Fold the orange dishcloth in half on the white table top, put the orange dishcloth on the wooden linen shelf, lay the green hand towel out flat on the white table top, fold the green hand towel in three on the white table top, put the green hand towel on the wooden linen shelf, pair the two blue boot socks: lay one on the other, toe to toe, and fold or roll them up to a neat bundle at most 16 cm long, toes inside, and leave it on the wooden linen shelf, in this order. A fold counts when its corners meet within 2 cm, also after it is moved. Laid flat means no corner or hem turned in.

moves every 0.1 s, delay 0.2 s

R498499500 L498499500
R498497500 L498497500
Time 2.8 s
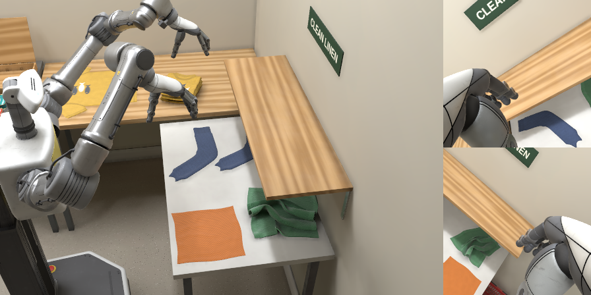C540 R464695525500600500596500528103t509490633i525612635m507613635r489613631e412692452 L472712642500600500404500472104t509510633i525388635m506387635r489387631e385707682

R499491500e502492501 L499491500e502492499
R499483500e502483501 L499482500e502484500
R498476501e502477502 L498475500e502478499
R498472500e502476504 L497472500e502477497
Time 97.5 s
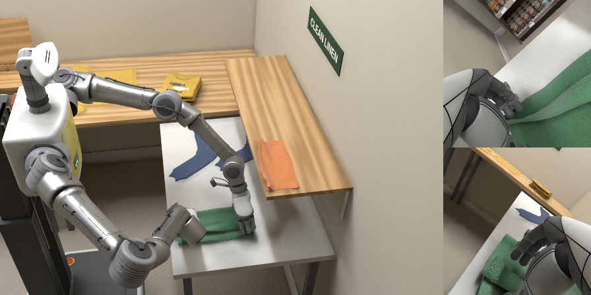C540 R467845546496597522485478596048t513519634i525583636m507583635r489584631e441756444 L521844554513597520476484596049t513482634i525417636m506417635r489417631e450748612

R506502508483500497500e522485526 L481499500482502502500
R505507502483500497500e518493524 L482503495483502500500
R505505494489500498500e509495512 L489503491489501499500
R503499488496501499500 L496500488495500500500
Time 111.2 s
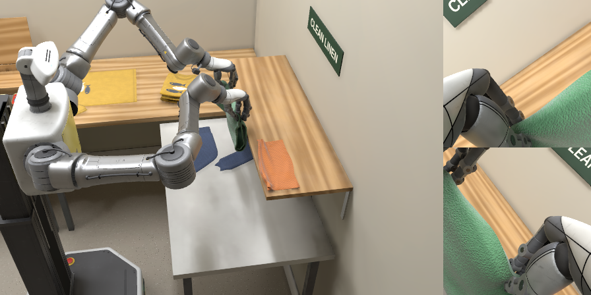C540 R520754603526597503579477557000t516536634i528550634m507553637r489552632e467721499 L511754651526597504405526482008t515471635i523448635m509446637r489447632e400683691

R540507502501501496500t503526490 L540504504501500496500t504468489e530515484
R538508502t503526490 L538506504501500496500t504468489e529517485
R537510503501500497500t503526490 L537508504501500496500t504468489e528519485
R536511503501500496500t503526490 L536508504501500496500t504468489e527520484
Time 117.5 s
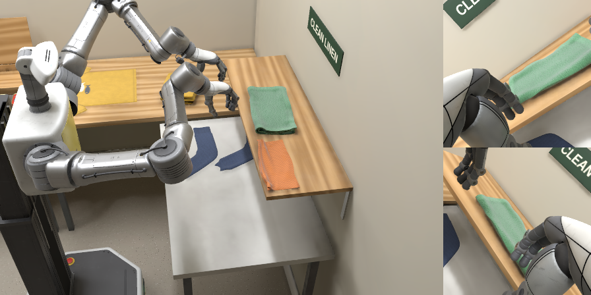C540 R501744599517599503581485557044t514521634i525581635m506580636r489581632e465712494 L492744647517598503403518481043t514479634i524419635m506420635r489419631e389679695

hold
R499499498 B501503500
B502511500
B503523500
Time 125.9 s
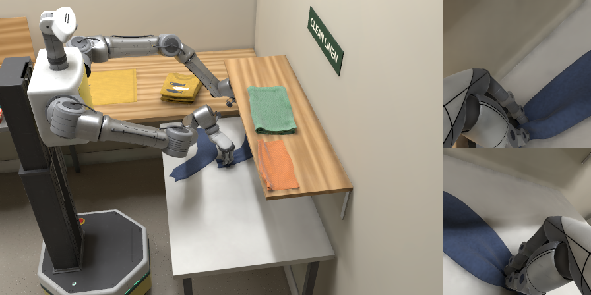C540 R506851652503600498575497434000t517542635i525554636m506556635r489553632e459773589 L538850718504600499400504507003t517460634i525442636m506440635r489443631e440750729

Rt501509497i498496498m500498499 Lt501494500m500505500
R498502498t502519493i497491496m500495497 L497501500t500498499i500502499m500506499
R493492498t503527488i496486494m500493496 L490493499501500497500m500506499
R488480497t503527488i495485493m499492496e505490493 L484482497501500493500t501491497i498504498m500503498
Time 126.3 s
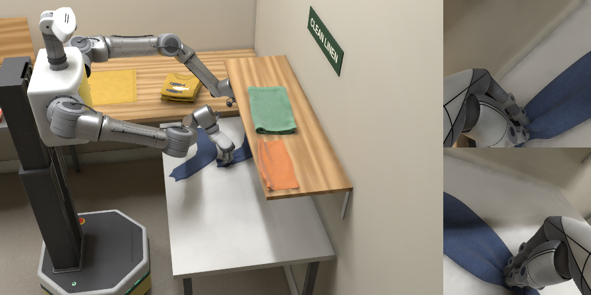C540 R506850652503600498575497434000t517545636i525553635m506553636r489552632e459773589 L538850718504600500400504507000t517460636i526444636m506443636r489448632e440749729

R485471498t503526489m499494497e506486491 L482471497501500490500t502480494i497509497m500504497
R484471497t503523489i492487494e505488492 L482469497501500491500t503471490i497513495m500506496
R490482498t502522489e503492497 L489480497501500494500t504471489i497515494
Rt502521490 Lt503471488m499508496
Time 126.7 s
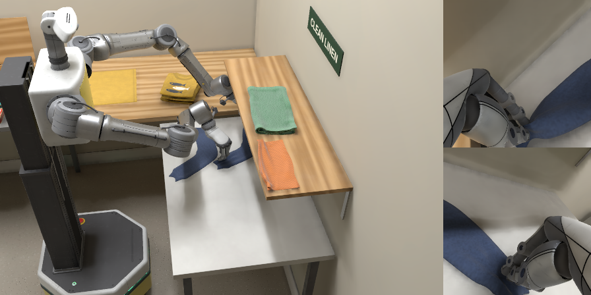C540 R502842651503600498575496434000t519551634i529553635m506549634r489552632e461769586 L533842717514599502401514507000t517459635i525444636m507444636r489448631e433747742

Rt499495501i497499499m501506501r500504500 Lt503473488
R500500499t499495501m501506502 L499500499t503474489
Ri498498499 Lt503474489
Rt500504499i498493498m500502501 Lt503474489
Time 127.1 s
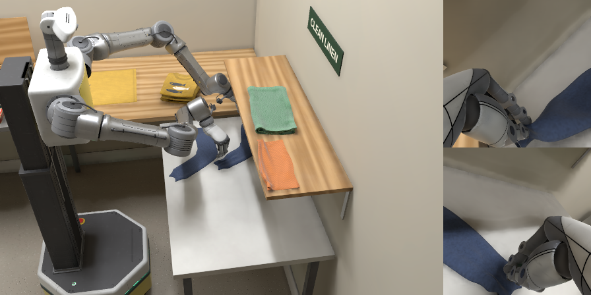C540 R500840651503600498575496434000t518550634i526557636m506551633r489553632e461767584 L532840717517598502402517507000t517456635i528444636m506444635r489448631e430745747

Rt500501499i499495498m500502501 Lt503474489
R498499499t500498500i499497499m500503502 Lt503474489
L498499498t503474489
Rt500499500i499497499 Lt503474489
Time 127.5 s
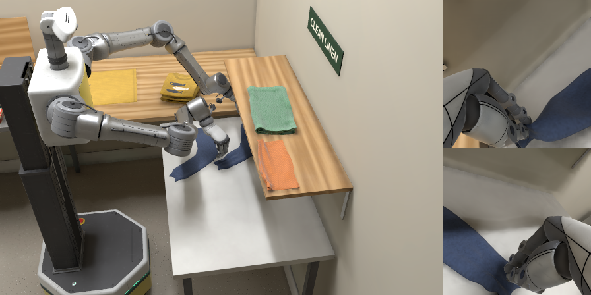C540 R500839651503600498575496434000t518549634i526557636m506551634r489556632e461767584 L531839717517598502402517507000t517456635i528444636m506444635r489448631e429745747

Rm500503501 Lt503474489
Lt503474489
Lt503474489
Rm499504502 Lt503474489
Rt500500499 Lt503474489
Lt503474489
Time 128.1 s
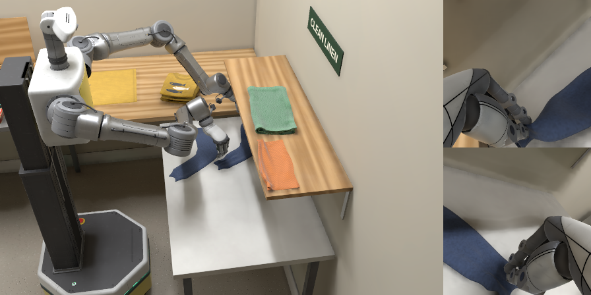C540 R500839651503600498575496434000t518549633i526558636m506551634r489556632e461767584 L531839717517598502402517507000t517456635i528444636m506444635r489448631e429745747

R499500498t499495500i500501500m500507502r500504500 Lt503474489
R500500498t497484501i501513501m500513501r500509500 Lt503474489
Rt496473501i501523501m501524501r500522500 Lt503474489
R500500499t496475500i501521500m501518499r500518500 Lt503474489
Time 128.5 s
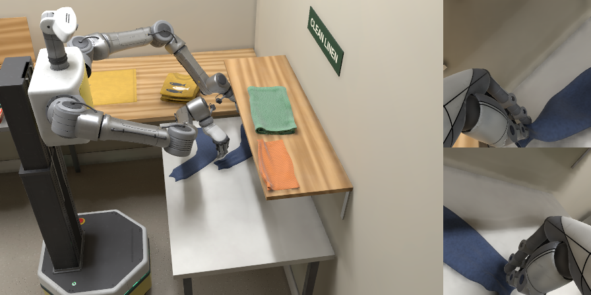C540 R500840651503600498575496434000t518545633i526558636m505557636r489557632e461767584 L531839717517598502402517507000t517456635i528444636m506444635r489448631e429745747

R500500499i499515499m501516500r500511499 Lt503474489
R500500499t499494500r500508499 Lt503474489
R500500499m500505500r500506500 Lt503474489
R500500499 Lt503474489
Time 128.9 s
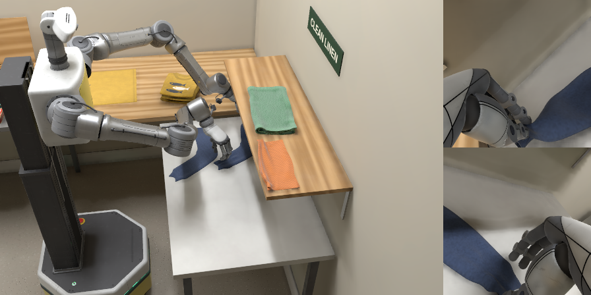C540 R500840650503600498575496434045t513519633i526581636m506579636r489576631e461767584 L531839717517598502402517507000t517456635i528444636m506444635r489448631e429745747

R500500499t500501500i499500499 Lt503474489
R500500499 Lt503474489
R500500499t500501500i499499500m500499500 Lt503474489
R501500498i500499500 Lt503474489
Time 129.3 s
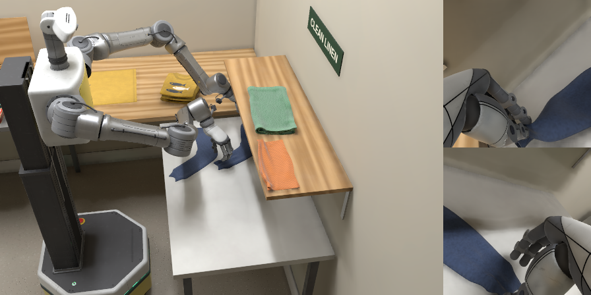C540 R501840651503600498575496434047t513519634i525582636m506582636r489582632e461768584 L531839717517598502402517507000t517456635i528444636m506444635r489448631e429745747

R507509498500502500500 Lt503474489
R516522497500503500500 Lt503474489
R515526498500503499500 Lt503474489
R508521499 Lt503474489
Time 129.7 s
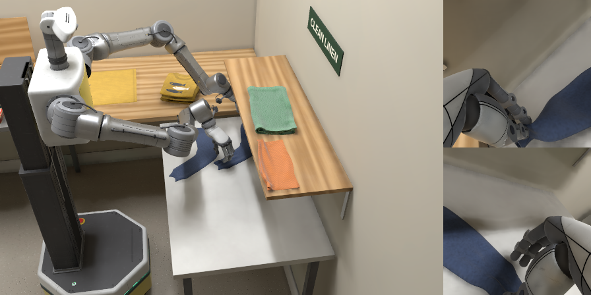C540 R503844650502600497574497433046t513519634i525581635m506581635r489582632e461769585 L531839717517598502402517507000t517456635i528444636m506444635r489448631e429745747

R501512499 Lt503474489
L498498499t503474489
Lt503474489
R499503498500500500500 Lt503474489
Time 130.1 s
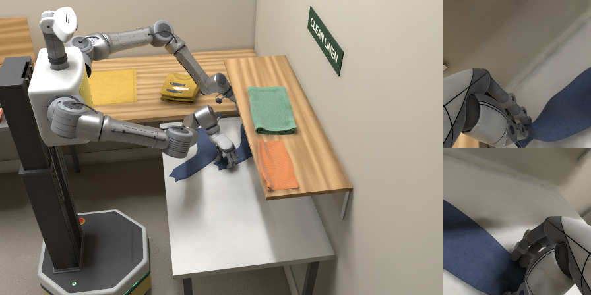C540 R507851650503600497573496431045t514520634i525581635m506581635r489582632e458773589 L531839717518598502402517507000t517456635i528444636m506444635r489448631e429745747

Ri500499500m500499500r500499500 Lt503474489
Rt500503501i500496500m500496500r500495500 Lt503474489
R498502498t501504501i500495500m500495500 Lt503474489
Ri500495500m500495500r500495500 Lt503474489
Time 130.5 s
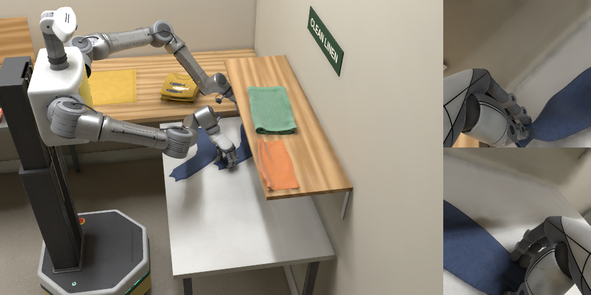C540 R507851650502600498573497431045t514520634i525581635m506581635r489582632e458773589 L531839717517598502402517507000t517456635i528444636m506444635r489448631e429745747

Rt501505500i500495500m500495500r500495500 Lt503474489
R499503497t501506500i500495500m500495500r500495500 Lt503474489
Ri500495500m500495500r500495500 Lt503474489
Rt501506500i500495500m501495500r500495500 Lt503474489
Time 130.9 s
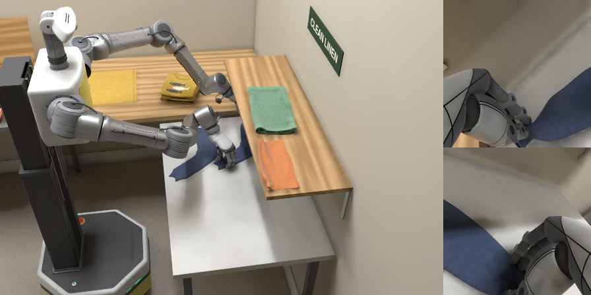C540 R506851650502600498573497431036t514522635i525575635m506575636r489575632e459773588 L531839717517598502402517507000t517456635i528444636m506444635r489448631e429745747

Rt501506500i500495500m501495500r500495500 Lt503474489
Rt501507500i500495500m500495500r500495500 Lt503474489
Rt501507500i500495500m500494500r500494500 Lt503474489
Rt501507500i500495500m500494500r500494500 Lt503474489
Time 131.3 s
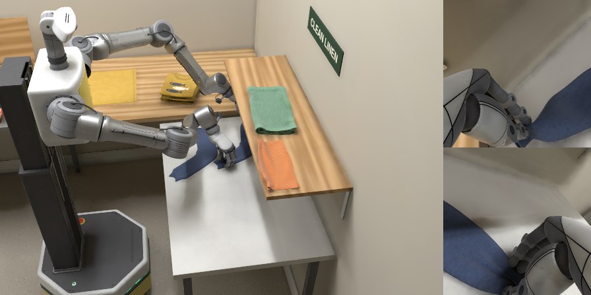C540 R506851650502600498573497431025t515527635i525568635m507568636r489569632e459773588 L531839717517598502402517507000t517456635i528444636m506444635r489448631e429745747

Rt501507500i500495500m500494500r500494500 Lt503474489
Rt501507500i500494500m500494500r500494500 Lt503474489
Rt501507500i500494500m500494500r500494500 Lt503474489
Rt501507500i500494500m500494500r500494500 Lt503474489
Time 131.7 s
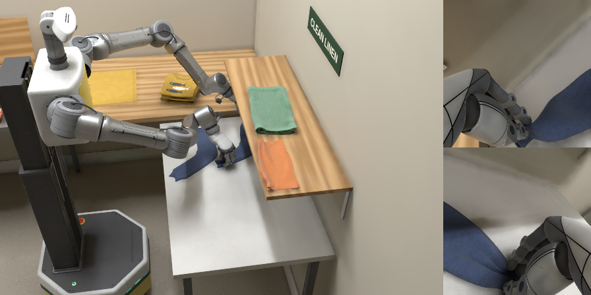C540 R506851650502600498573497431012t516534635i525562636m507561636r489561632e459773588 L531839717517598502402517507000t517456635i528444636m506444635r489448631e429745747

Rt501507500i500494500m500494500r500494500 Lt503474489
Ri499494499m500494499r500494500 Lt503474489
Rt501506499i499496499m500497499 Lt503474489
Rt502515495i498492497m499494497 Lt503474489
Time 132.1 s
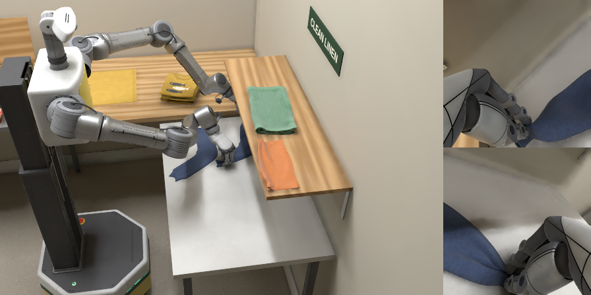C540 R507850650503600498573497431002t516538636i526557636m507556637r489554632e459773588 L531839717517598502402517507000t517456635i528444636m506444635r489448631e429745747

Rt503522492i497489496m499492496 Lt503474489
Rt503525491i497487495m499491496 Lt503474489
Rt503525491 Lt503474489
R495495499t503525491e501497501 Lt503474489
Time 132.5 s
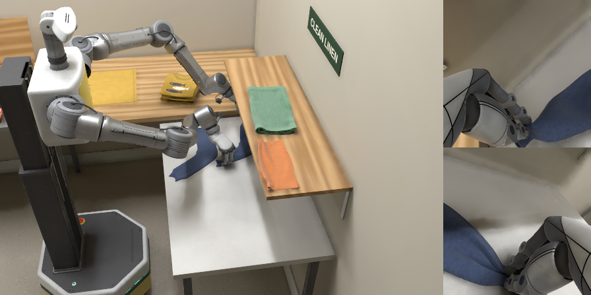C540 R507850650503600498573497431000t516539636i525555636m507555636r489551632e459773588 L531839717517598502402517507000t517456635i528444636m506444635r489448631e429745747

R489484500t503525491e504490497 Lt503474489
R486474501t503525491 Lt503474489
R486470501t503524491 Lt503474489
R490478501t503524491 Lt503474489
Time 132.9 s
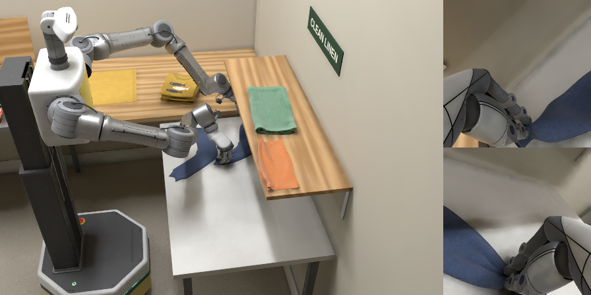C540 R504847650503600498573496431000t517539635i525553635m507556637r489551632e459771587 L531840717517598502402517507000t517456635i528444636m506444635r489448631e429745747

R495490500t503524491 Lt503474489
Rt503524491 Lt503474489
Rt503524491 Lt503474489
Rt503524491 L499499499t503474489
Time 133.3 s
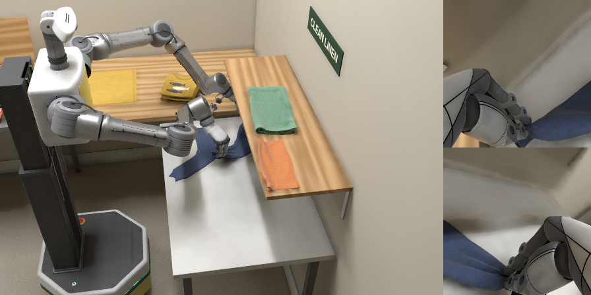C540 R501840651503600498573496431000t517539635i525553635m507556637r489551632e461768585 L531839717517598502402517507000t517456635i528444636m506444635r489448631e429745748

Rt503524491 Lt503474489
R498498498t503524491 L497498499t503474489
R491494495t503524491 L489494497500499497500t503474489
R482488492t503524491 L478489495500498493500t503474489
R473482489500499500500t503524491e503494484 L465483494501497490500t503474489e475504528
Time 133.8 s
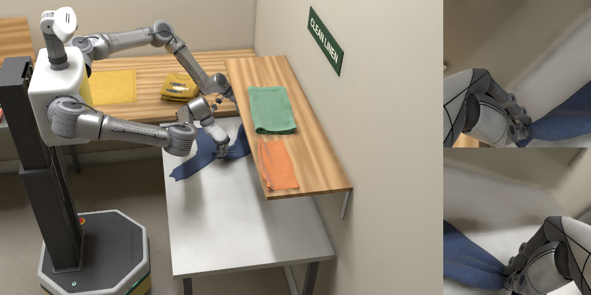C540 R501839651503600497573496431000t517539635i525553635m507556637r489551632e461768585 L531839717517598502402517507000t517456635i528444636m506444635r489448631e429745748

R466479486t503524491e506486483 L457479492501497488500t503474489e472502528
R462481484500499500500t503524491e508474486 L453481490500497490500t503474489e474502526
R461488483t503524491e509466491 L453488490499496493500t503474489e479502519
R461497482t503524491e507471496 L454497490499496499500t503474489
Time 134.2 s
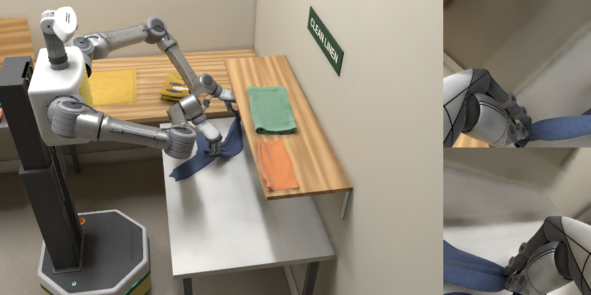C540 R490833647504600498573496432000t517539635i525553635m507556637r489551632e463765579 L518833714530595504405530503000t517456635i528444636m506444635r489448631e419745759

R461506483499499502500t503524491e502491495 L455506491498496505500t503474489
R465513485t503524491e498509494 L459513492498496508500t503475489
R469518486t503524491e497515494 L464517492498497509500t503474489
R474520488t503524491 L470519494498497509500t503474489
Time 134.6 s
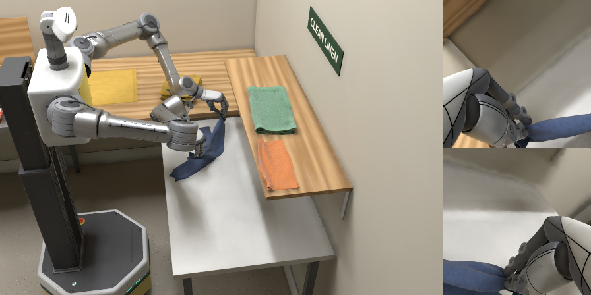C540 R474831640504600498574496433000t517539635i525553635m507556637r489551632e465755575 L499831711533594504406533497000t517456635i528444636m506444635r489448631e411745766

R477520491500500500500t503524491 L475520495499498508500t503474489
R480521492t503524491 L478520495499498508500t503474489
R482521492t503524491 L479520495499498508500t503474489
R485518493500499501500t503524491 L484517496499499506500t503474489
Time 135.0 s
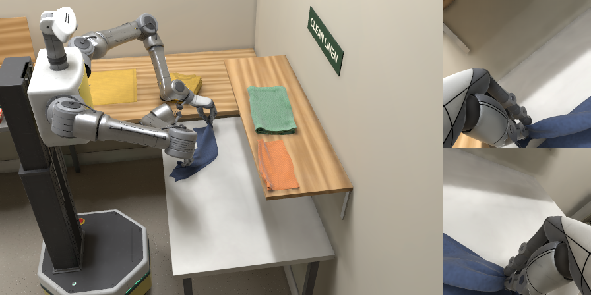C540 R463839635503600498575496433000t517539635i525553635m507556637r489551632e464762573 L485839708522598503403522492000t517456635i528444636m506444635r489448631e409747767

R489513495t503524491 L488512497499499504500t503474489
R494506497t503524491 L493506498t503474489
Rt503524491 Lt503474489
Rt503524491 Lt503474489
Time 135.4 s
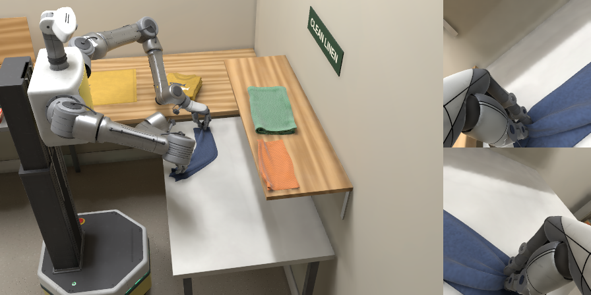C540 R457847632502600498575497434000t517539635i525553635m507556637r489551632e462769573 L478847707513599501401513490000t517456635i528444636m506444635r489448631e409750766

Rt503524491 Lt503474489
Rt503524491 L499499499t503474489
R499500499t503524491 Lt503474489
Rt503524491 Lt503474489
R500501499t503524491 L500500500t503474489
Rt503524491 Lt503474489
